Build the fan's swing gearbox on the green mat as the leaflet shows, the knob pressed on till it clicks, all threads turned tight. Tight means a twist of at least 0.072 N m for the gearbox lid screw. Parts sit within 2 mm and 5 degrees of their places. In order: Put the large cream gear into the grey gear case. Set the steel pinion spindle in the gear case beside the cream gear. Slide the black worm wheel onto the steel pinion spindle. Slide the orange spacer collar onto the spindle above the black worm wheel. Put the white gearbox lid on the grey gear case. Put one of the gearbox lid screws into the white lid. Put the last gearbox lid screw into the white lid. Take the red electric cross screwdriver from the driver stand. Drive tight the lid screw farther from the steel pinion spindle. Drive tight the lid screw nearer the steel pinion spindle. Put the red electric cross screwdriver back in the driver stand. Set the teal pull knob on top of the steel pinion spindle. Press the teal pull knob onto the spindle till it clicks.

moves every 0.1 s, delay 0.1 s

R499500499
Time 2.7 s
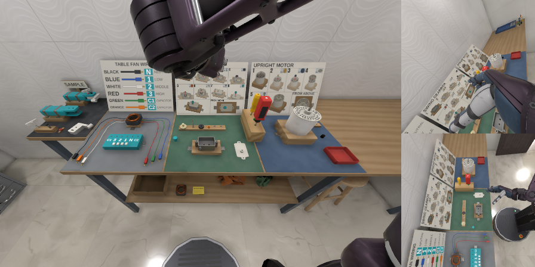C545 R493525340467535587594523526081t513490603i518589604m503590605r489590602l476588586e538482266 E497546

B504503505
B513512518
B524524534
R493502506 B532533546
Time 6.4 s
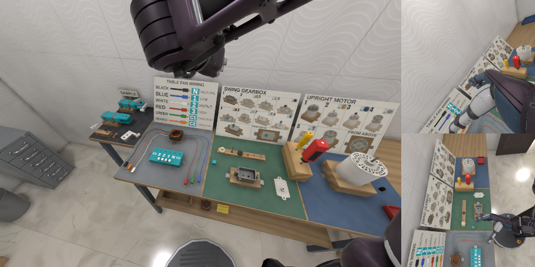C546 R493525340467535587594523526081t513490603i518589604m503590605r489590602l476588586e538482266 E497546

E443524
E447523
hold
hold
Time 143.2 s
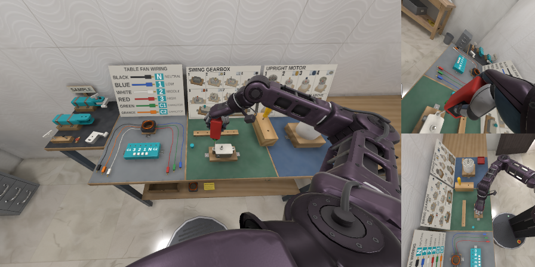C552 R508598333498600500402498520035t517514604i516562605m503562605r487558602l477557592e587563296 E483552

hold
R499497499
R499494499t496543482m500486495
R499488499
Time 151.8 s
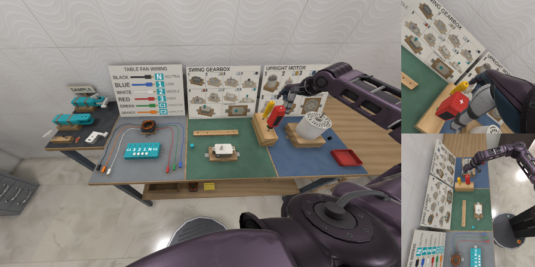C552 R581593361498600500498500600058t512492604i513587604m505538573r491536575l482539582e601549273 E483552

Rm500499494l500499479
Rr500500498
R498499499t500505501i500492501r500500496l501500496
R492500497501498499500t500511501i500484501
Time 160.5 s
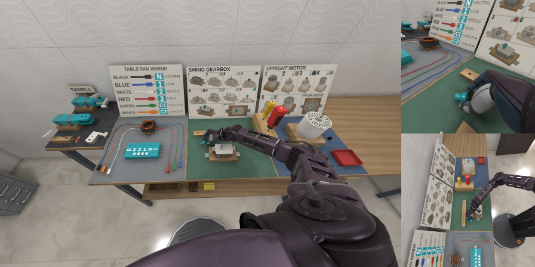C552 R499652352448583478470506595007t513525604i513554605m505537557r492533551l482533546e572593294 E483552

R499489499502498497500
R500478498505497493500i501490497m500500498r500500498l500501498
R501465496509494489500
R503461493512491485500
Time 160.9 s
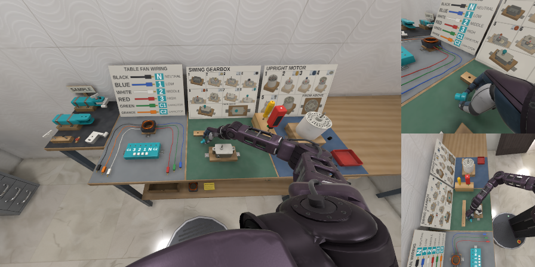C552 R499646352455587481467504594007t513525604i513554605m506537554r492533549l482533544e574591294 E483552

R504469491514489483500m500501499r500501499l500501499
R504477490516489481500
R505482490516488480500
R506484489516488480500
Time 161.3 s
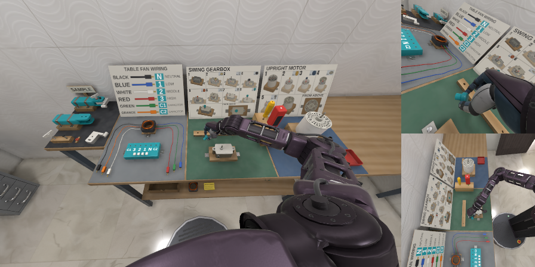C552 R502635349477597493455496589008t513525604i513554605m506537553r492534548l482534543e578585295 E483552

R508486488516488480500r500501499e506489501
R508488486516488480500
R509488486516488480500
R509490486516488480500
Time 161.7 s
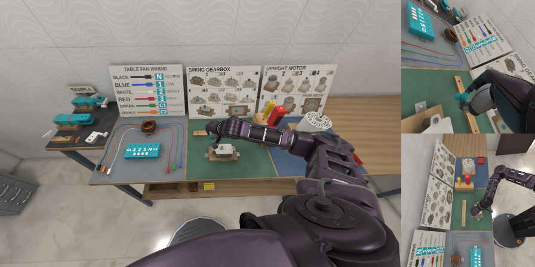C552 R506629345508598517437491577008t513525604i513554605m506538553r492535547l482535543e580581295 E483552

R509492486516488480500r499501499
R513496483516488480500
R518498479516489480500
R518500479514490483500
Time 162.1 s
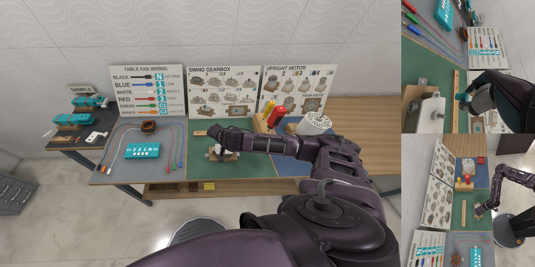C552 R512625339529586542423495563008t513525604i513554605m506538553r491536547l482535543e583580293 E483552

R514502483510493488500
R509503489506496493500
hold
hold
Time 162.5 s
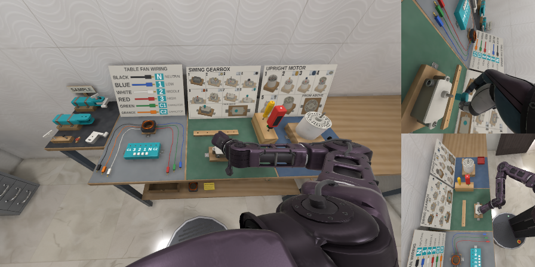C552 R518626334537574556417499556008t513525604i513554605m506538553r491536547l482535543e586580289 E483552

hold
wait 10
R500500500
hold
hold
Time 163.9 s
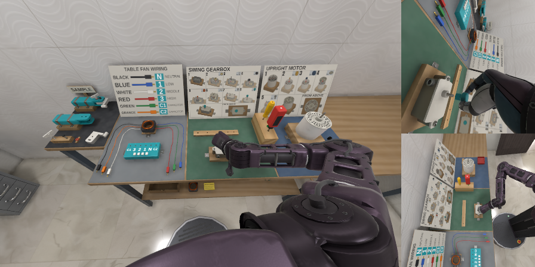C552 R518626334537574556417500556008t513525604i513554605m506538553r491536547l482535543e587579288 E483552

hold
R500501499501500500500
R500503499502500502500
R500504499502500503500
R500504499
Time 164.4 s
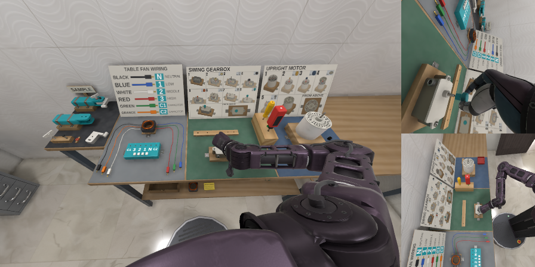C552 R518626334536574557417498556008t513525604i513554605m506538553r491536547l482535543e587580288 E483552

R500503499
R499503500t502511497
R499504500
R499505499
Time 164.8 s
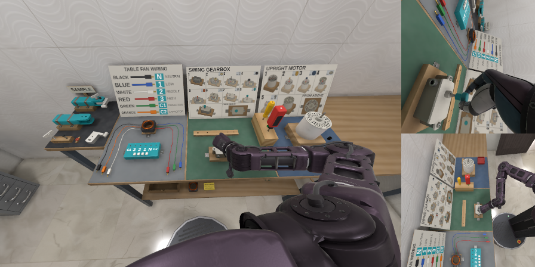C552 R519628334535574557417496556008t513525604i513554605m506538553r491536547l482535543e588580287 E483552

R499505499
R499505500
R499504500
hold
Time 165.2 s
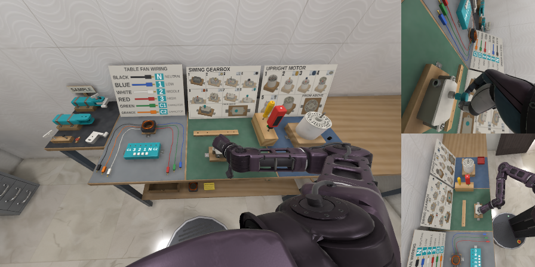C552 R519630334535574558417496556008t513525604i513554605m506538553r491536547l482535543e587581287 E483552

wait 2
Rt501505499i501495499
Rt501500500i500499500
Rt500498500i500502500
Rt500496500i500504500
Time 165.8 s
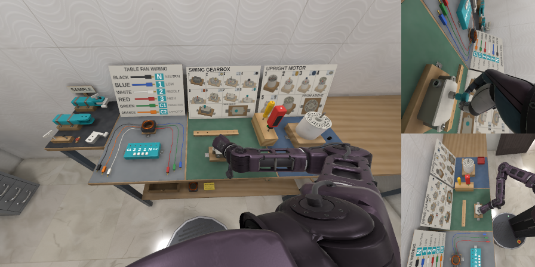C552 R519630334535574558417496556009t513525605i513555606m506538553r491536547l482535543e587581287 E483552

Rt500493500i500507500m500500502r500500501l500500501
Rm500500505r500498505l501498502
Rr500499504l500499504
Rm500500505r500498504l500499503
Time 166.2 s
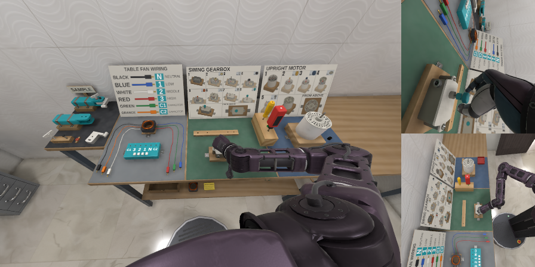C552 R519631334535574557417496556018t513518605i513561606m506537555r491535548l482534544e587581286 E483552

Rm500500504r500500504
Rm500499504r500500504l500500501
R499496499l501500501
R499491499i500499500l501500501
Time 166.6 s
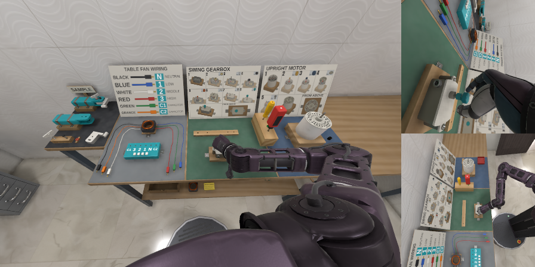C552 R519631334535574557417496556020t513517605i513562606m506537561r491534554l481533547e587581287 E483552

R502489498l500500501
R507490494l500500501
R511494491l500500501
R510499491l500500501
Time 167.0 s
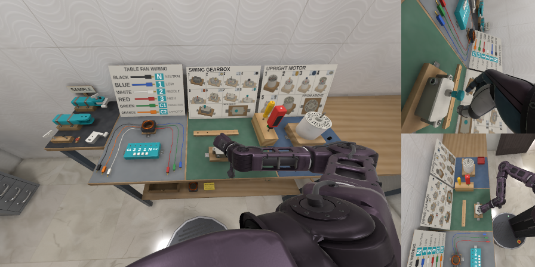C552 R520627333535574557417496556019t513517605i513561606m506536562r491534555l482533548e589579286 E483552

R507502494
Rl501500501
hold
hold
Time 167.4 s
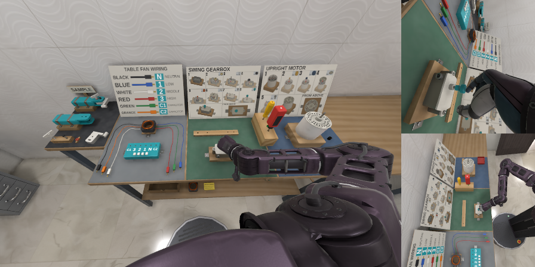C552 R523627330535574557417496556019t513517605i513561606m506536562r491534555l482533549e591576284 E483552

R499502499
R499504499
R499507499
R499509500
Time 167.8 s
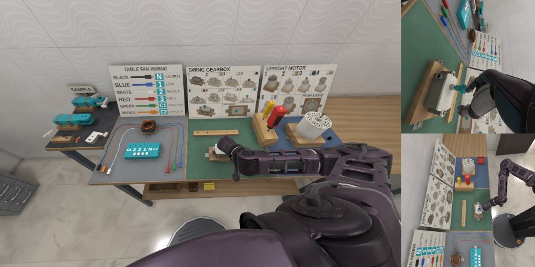C552 R523628331535574558417495556020t513517605i512562606m506536562r491534555l482533550e591577284 E483552

R500510500
R500511500i502499500
Ri502498500
R500510500
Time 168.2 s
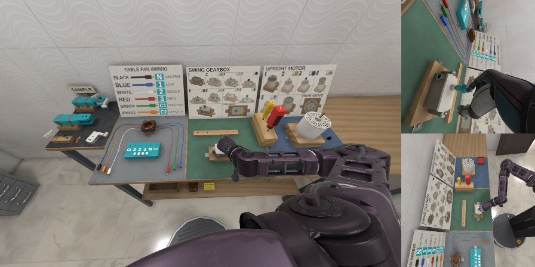C551 R523628331534573559417494556021t513517605i511564605m506536562r491534555l482533550e591577284 E483552

R500511500i502497500
Ri503496500
hold
hold
R500505500i503495500
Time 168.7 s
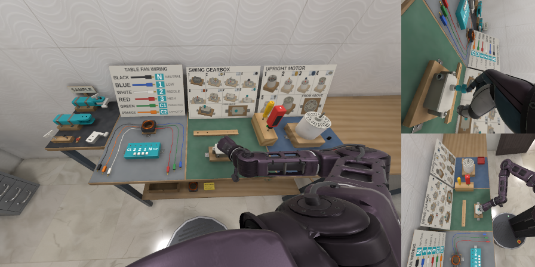C551 R523628331534573560417493556021t513517605i511564605m506536562r491534555l482533550e591578284 E483552

R499500500
R495496503i504495500
R490494506i503496500
R487495508
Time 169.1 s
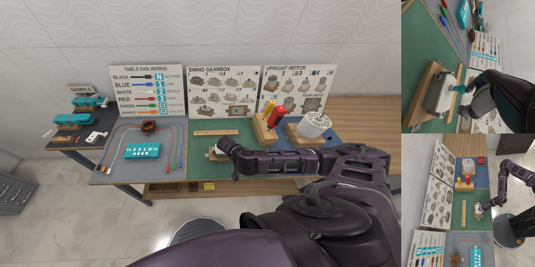C552 R523627331534574558417495556019t513517605i514560605m506536562r491534555l482533550e591577284 E483552

R487497507i498502500
R491499504i498503500
Ri498503500
hold
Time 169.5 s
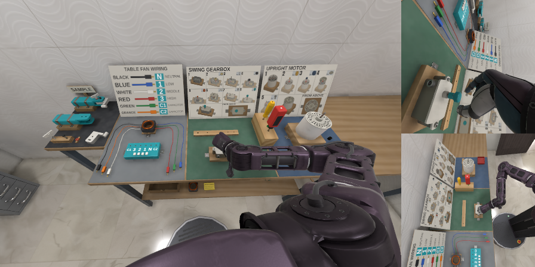C552 R518626334535574557417496556019t513517605i513560605m506536562r491534555l482533550e588580287 E483552

hold
R500504500
R500508500
R499510500
R499510500
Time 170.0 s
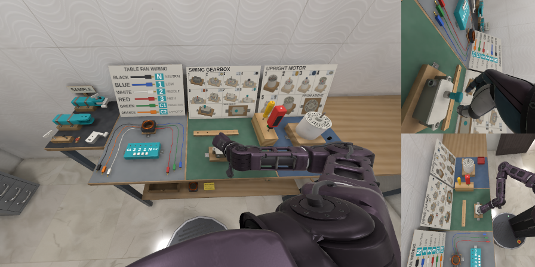C552 R518628334535574557417496556019t513517605i513561605m506536562r491534555l482533550e587581287 E483552

R499506499
hold
R499500499
Rt500506500i500496500
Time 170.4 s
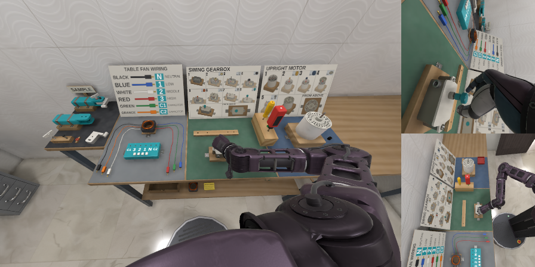C552 R518630334535574557417496556019t513517605i513561605m506536562r491534555l482533550e587582286 E483552

hold
Ri500496500
Rt500505500i500496500
Rt500504500i500496500
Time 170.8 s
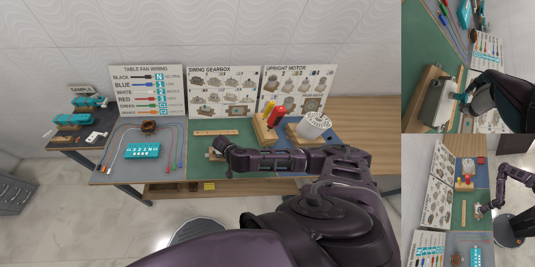C552 R518630334535574557417496556012t513522605i513557605m506536562r491534555l482533550e587582286 E483552

Rt500504500i500496500
Rt500501500i500499500
Rt501506498i501495498m500500499r500500499
Rt501510497i501490497m500500497r500500497l500500498
Rt501510497
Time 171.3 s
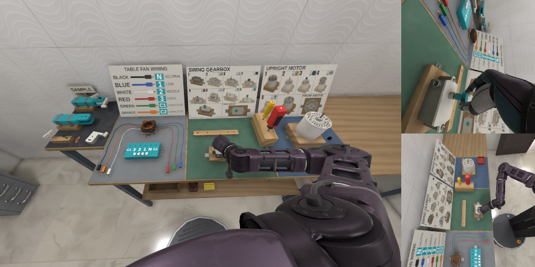C552 R518630334535574557417496556008t513525605i513555605m506536562r491534555l482533550e587582286 E483552

Rt501510497m500500497
Rm500500497r500500498l501500498
Rr500500498
R499499500i502490497m500500497r500500498l501500498
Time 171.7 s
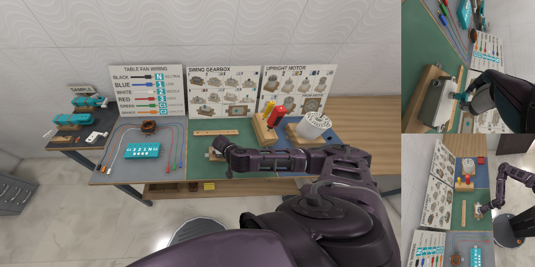C552 R518630334535574557417496556007t513526604i513554605m506537558r491534552l482533547e587582286 E483552

R499498500
R499497500m500500498r500500498l500500498
R499497499
Rm500501498r500501498
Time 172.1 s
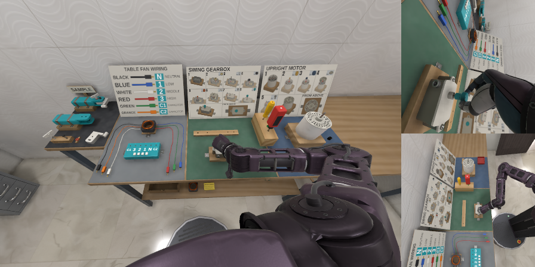C552 R518630334535574557417496556007t513526604i513554605m506537555r492534550l483533545e587582286 E483552

hold
hold
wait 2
R499500499t499510497r500501499l500501499
R499502499t499507498i500493498
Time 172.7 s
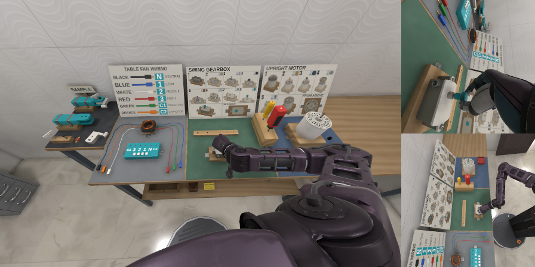C552 R518630334535574557417496556008t514526604i513554605m506538553r492535548l482533544e587581286 E483552

R499502499t500502499i500498499r500500499l501500500
Rt501499500i500501500r500499501l500499501
Rt501497500i501503500
Rt501495500i501505500
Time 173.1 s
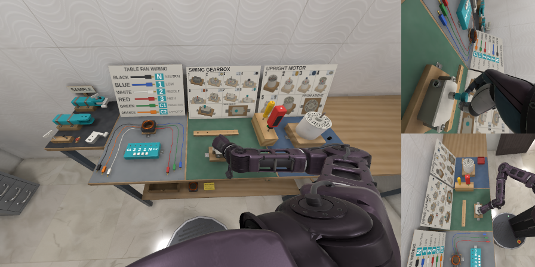C552 R518630334535574558417496556010t513524604i513556605m506538553r492535548l482533544e587582286 E483552

Rt500492500i500507500m500499504r500500502l500500501
Rt499494500i499504500m500500505r500498503l500500504
Rt499497500m500500505r500499505
R499499500m499500505
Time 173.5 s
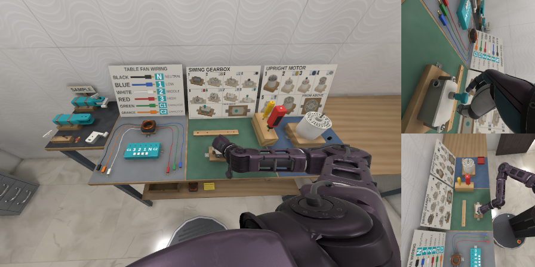C552 R518630334535574557417496556019t513518604i513562605m506537556r492534550l482533545e587582286 E483552

R499494500m499499504r500501503
R501487500l501500501
R509478502500501500500m500500502l500500501
R518471506499502500500r500500501l500500501
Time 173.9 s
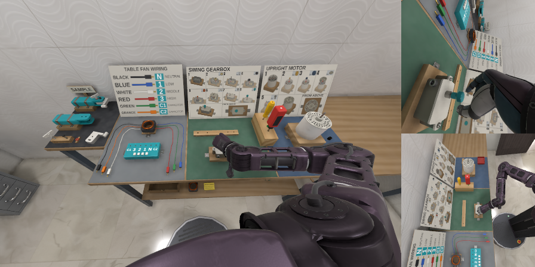C552 R519627334535574557417496556019t513517604i513562605m505536561r492534555l482533549e588581286 E483552

R529469510498503499500l500500501
R536470512497504499500
R537472512497504499500
R533475511498504499500
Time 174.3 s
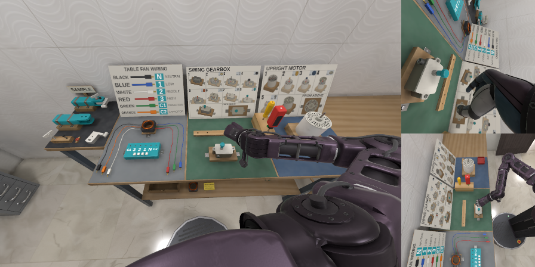C552 R530616337538575554419498559019t513517604i513562605m505536562r492534555l482533550e595567283 E483552

R524481509498503500500
R514488506499502500500
R506494503
hold
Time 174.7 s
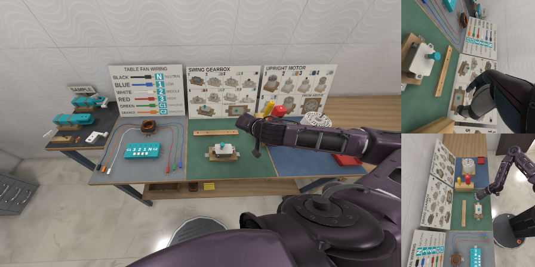C552 R541608341540577550422500562019t513517604i513562605m505536562r492534555l482533550e600557277 E483552

hold
hold
R499500499
hold
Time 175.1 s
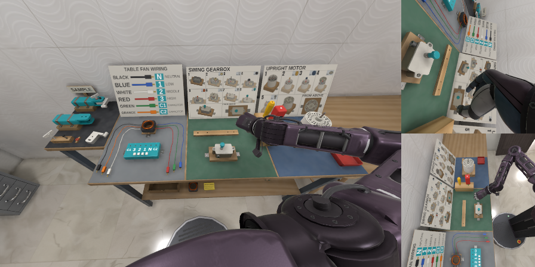C552 R541608341540576550422500562019t513517604i513562605m505536562r492534555l482533550e600556277 E483552

hold
hold
hold
hold
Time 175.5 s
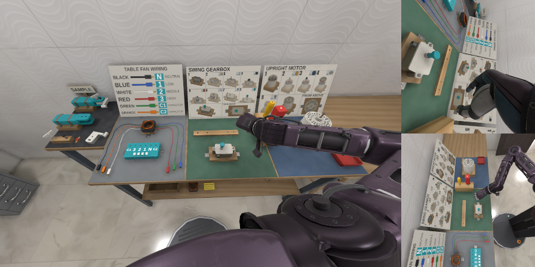C552 R541608341540576550422500562019t513517604i513562605m505536562r492534555l482533550e600556276 E483552

done
